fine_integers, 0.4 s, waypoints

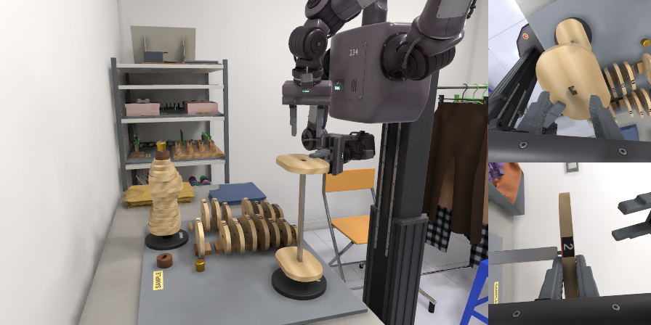R 288 100 375, 90 44 -1, 1 0 100, 15. L 349 164 468, -13 -20 -97, 84 -55 0, 49. Base. Camera 736 898 580, -28 -93 -23, -96 29 0
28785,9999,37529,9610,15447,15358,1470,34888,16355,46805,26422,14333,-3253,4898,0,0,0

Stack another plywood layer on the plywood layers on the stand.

28762,9980,23701,9591,15422,15371,0,34896,16325,46808,26435,14341,-3242,4898,-5,3,2
